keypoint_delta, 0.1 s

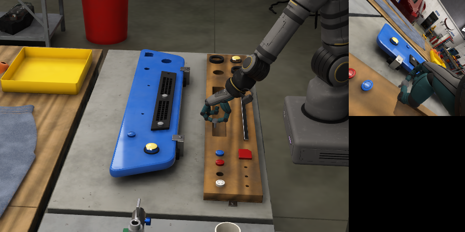R 136 896 1503, 0 100 0, -98 0 21, 6, tips 14 25 90, 15 51 92, 5 37 54. Base. Camera 969, 1 50 86, 100 -2 0

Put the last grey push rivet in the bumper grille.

R461500563491501502503500499t500503499i501496499m500500500 B500500500
